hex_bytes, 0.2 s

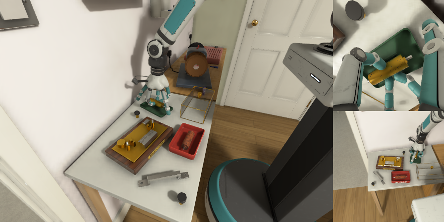R -40 415 635, -4 100 -6, 62 7 78, 25, tips 0 -21 132, 95 -31 142, 10 17 132, -10 17 132, -97 -32 141. Camera 443, 1 59 81, 100 -2 0

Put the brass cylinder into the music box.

76E6CB6F87E97A75DFF008008008007DA81380C8008008008008008007F77F97F3
